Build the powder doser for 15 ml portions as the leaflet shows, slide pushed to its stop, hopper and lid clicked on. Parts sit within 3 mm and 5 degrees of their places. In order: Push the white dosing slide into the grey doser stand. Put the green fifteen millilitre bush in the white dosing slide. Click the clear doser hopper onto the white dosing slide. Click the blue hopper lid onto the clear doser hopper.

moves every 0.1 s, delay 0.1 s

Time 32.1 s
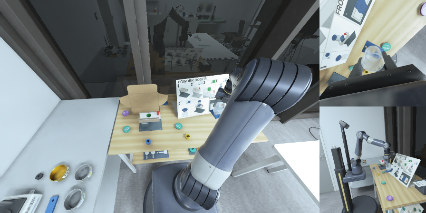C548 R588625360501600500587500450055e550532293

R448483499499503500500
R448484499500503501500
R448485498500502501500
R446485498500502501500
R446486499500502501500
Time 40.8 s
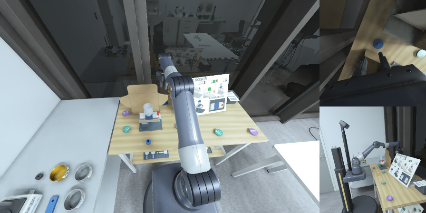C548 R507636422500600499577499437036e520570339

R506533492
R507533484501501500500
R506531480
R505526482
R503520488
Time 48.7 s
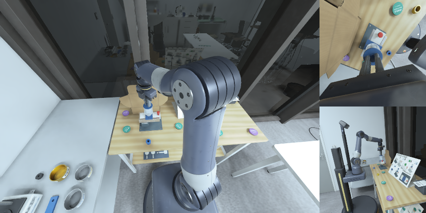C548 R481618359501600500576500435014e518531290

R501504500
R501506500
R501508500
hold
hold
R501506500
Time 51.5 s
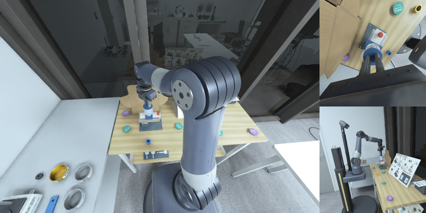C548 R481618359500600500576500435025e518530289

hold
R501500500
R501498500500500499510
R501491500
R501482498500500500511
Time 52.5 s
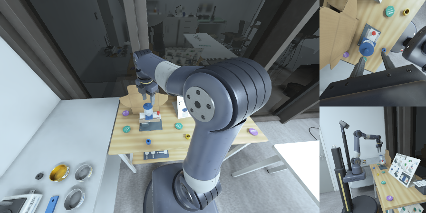C548 R485602350501600501576500435050e524527278

R509493483
R505498492
R502499498
hold
hold
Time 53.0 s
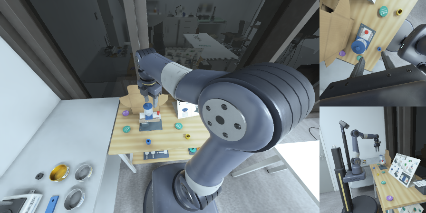C548 R487600346501600500576499435050e527526273

hold
hold
hold
R502500500
hold
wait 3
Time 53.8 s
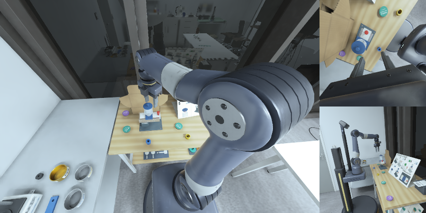C548 R487600346501600500576499435050e527526273

hold
hold
hold
hold
hold
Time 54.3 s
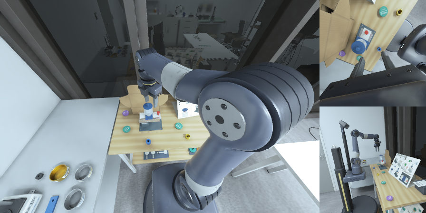C548 R487600346501600500576499435050e527526273

done
